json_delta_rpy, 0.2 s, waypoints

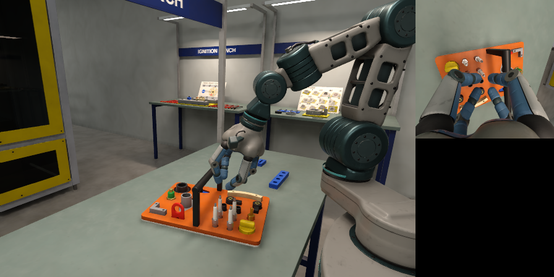R 432 17 137, 34 9 -94, 75 -63 21, 26, tips 0 -23 157, 23 0 157, 0 23 157, -23 0 157. Base. Camera 131 551 413, 55 -80 -26, -82 -57 1

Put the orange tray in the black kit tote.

{"arm": {"position": {"x": 14.6, "y": -18.2, "z": 10.9}, "rotation": {"roll": 0.8, "pitch": -10.6, "yaw": 2.9}, "thumb": {"thumb_x": 0.0, "thumb_y": -0.1, "thumb_z": 0.0}, "index": {"index_x": 0.1, "index_y": 0.0, "index_z": 0.0}, "middle": {"middle_x": 0.0, "middle_y": 0.8, "middle_z": 0.1}, "ring": {"ring_x": -0.1, "ring_y": 0.0, "ring_z": 0.0}}}
